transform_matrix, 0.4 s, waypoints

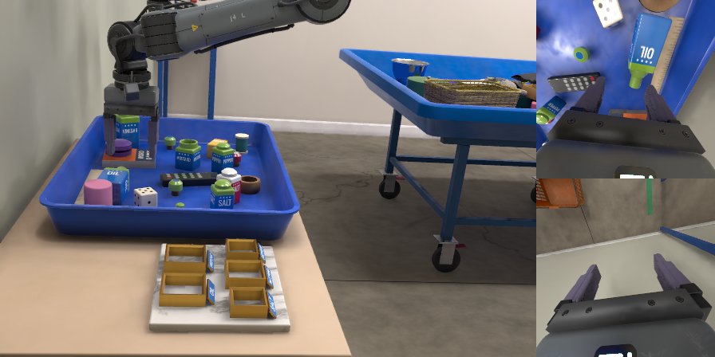R 350 -469 168, 0 0 -100, 0 100 0, 94. L 349 226 84, 0 0 -100, 100 -8 0, 70. Base. Camera 220 1375 441, -12 -94 -33, -99 10 8
right matrix: -1.000 0.000 0.000 0.350 0.000 1.000 0.000 -0.469 0.000 0.000 -1.000 0.168; gripper: 0.094
left matrix: 0.077 0.997 -0.002 0.349 0.997 -0.077 0.002 0.226 0.002 -0.002 -1.000 0.084; gripper: 0.070
base: 0.000 0.000 0.000

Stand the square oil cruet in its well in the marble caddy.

right matrix: -1.000 0.000 0.000 0.350 0.000 1.000 0.000 -0.469 0.000 0.000 -1.000 0.167
left matrix: 0.068 0.997 0.032 0.368 0.899 -0.075 0.431 0.245 0.432 -0.001 -0.902 0.079
